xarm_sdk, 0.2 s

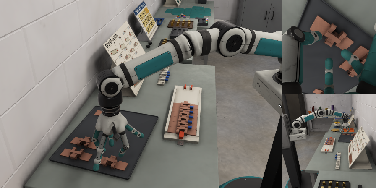R 786 165 59, 1 5 -100, 69 -72 -3, 54, tips 0 -35 147, 112 -36 129, 20 28 147, -21 29 146, -111 -36 131. Base. Camera 764 912 703, -9 -86 -50, -99 11 -2
arm.set_servo_cartesian([785.6, 165.2, 59.1, -178.4, -2.8, 43.9])
arm.set_gripper_position(291)
arm.move_thumb(0.0, -35.1, 146.8)
arm.move_index(112.3, -36.3, 129.4)
arm.move_middle(20.5, 28.2, 146.6)
arm.move_ring(-20.7, 28.7, 146.4)
arm.move_little(-111.0, -35.6, 131.0)
base.move(0.0, 0.0, 0.0)

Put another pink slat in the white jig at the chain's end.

arm.set_servo_cartesian([791.0, 167.8, 59.8, -178.6, -3.1, 44.5])
arm.set_gripper_position(290)
arm.move_thumb(0.0, -35.2, 146.8)
arm.move_index(112.4, -36.3, 129.3)
arm.move_middle(20.2, 27.9, 146.6)
arm.move_ring(-20.9, 28.7, 146.3)
arm.move_little(-113.5, -36.5, 128.4)
base.move(0.0, -0.1, 0.0)
